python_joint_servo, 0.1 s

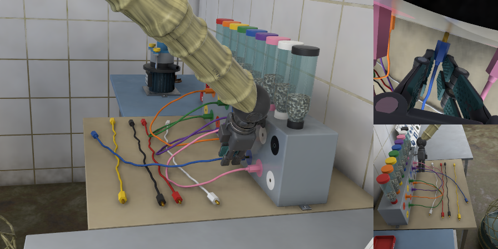R joints 89 51 53 78 -34 -41 -3, 814 -347 54, 12 58 -80, -8 -80 -59, 17. Torso joints 807. Base. Camera 327 -1335 503, 32 89 -32, 94 -32 5
arm.servo_j([1.546, 0.889, 0.931, 1.357, -0.589, -0.708, -0.052])
arm.gripper.move(0.017)
torso.move(0.807)
base.move(0.000, 0.000, 0.000)

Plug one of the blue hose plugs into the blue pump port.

arm.servo_j([1.541, 0.884, 0.937, 1.343, -0.584, -0.708, -0.062])
arm.gripper.move(0.008)
